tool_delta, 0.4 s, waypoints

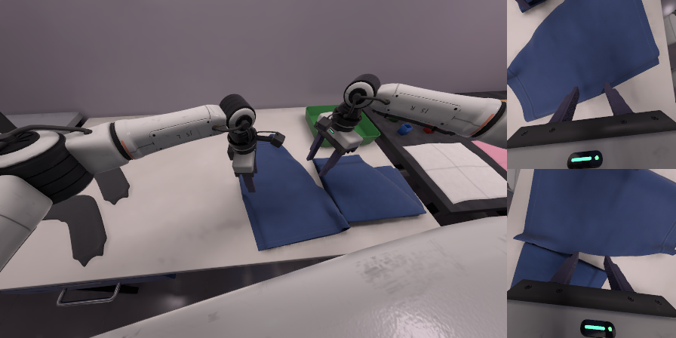R 218 451 371, -10 99 -1, -39 -3 92, 62. L -2 458 315, 12 99 6, -8 7 -99, 62. Base. Head -15 52. Camera 1360, 0 79 62, 100 0 0

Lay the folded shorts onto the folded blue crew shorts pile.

R530505527501504525500 L494490516497501468500 B500500500
